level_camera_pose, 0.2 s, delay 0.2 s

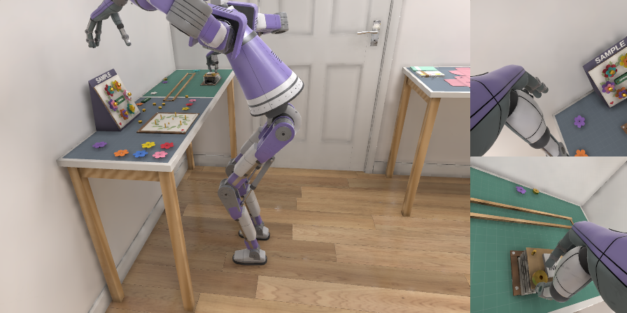R -151 460 1911, 0 100 0, -71 0 70, 16, tips 15 25 124, 15 68 126, 7 43 73, -10 40 65. L -419 166 1132, 0 100 0, 98 0 -17, 96, tips 15 12 123, 21 -106 124, 4 -106 125, -13 -107 122. Base. Camera 1346, -2 48 88, 100 5 0
R462615728500600500429500570016t500500500i500500500m500500500r500500500 L395542533500600500598500483096t500500500i500500500m500500500r500500500 B500500500

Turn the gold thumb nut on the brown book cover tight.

R462615728500600500412500548008t500505500i501494500m500500501
